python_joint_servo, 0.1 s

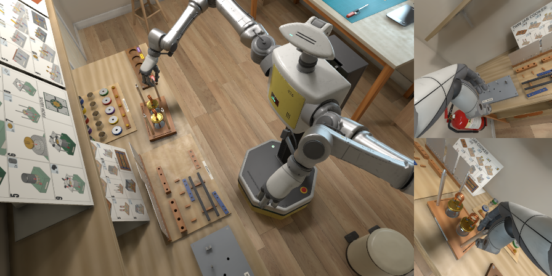R joints 81 102 -93 114 94 -35 8, 580 -500 1032, -1 -1 -100, 94 35 -1, 18, tips 16 34 134, 26 68 136, 7 68 135, -11 44 71. L joints 46 115 -7 144 99 -82 75, 426 360 1255, 0 0 -100, -96 -26 0, 35, tips 14 -25 134, 26 -77 136, 7 -77 135, -11 -43 71. Torso joints 725. Base. Camera 659 554 2061, -15 -50 -85, -90 42 -8
right.servo_j([1.413, 1.783, -1.620, 1.984, 1.649, -0.616, 0.145])
right.gripper.move(0.018)
right.move_thumb(0.016, 0.034, 0.134)
right.move_index(0.026, 0.068, 0.136)
right.move_middle(0.007, 0.068, 0.135)
right.move_ring(-0.011, 0.044, 0.071)
left.servo_j([0.795, 2.001, -0.125, 2.512, 1.735, -1.425, 1.307])
left.gripper.move(0.035)
left.move_thumb(0.014, -0.025, 0.134)
left.move_index(0.026, -0.077, 0.136)
left.move_middle(0.007, -0.077, 0.135)
left.move_ring(-0.011, -0.043, 0.071)
torso.move(0.725)
base.move(0.000, 0.000, 0.000)

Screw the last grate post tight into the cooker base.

right.servo_j([1.438, 1.723, -1.581, 1.793, 2.143, -0.762, -0.568])
right.move_thumb(0.016, 0.033, 0.134)
right.move_middle(0.007, 0.067, 0.135)
left.servo_j([0.795, 2.004, -0.127, 2.514, 1.735, -1.422, 1.307])
left.move_index(0.026, -0.076, 0.136)
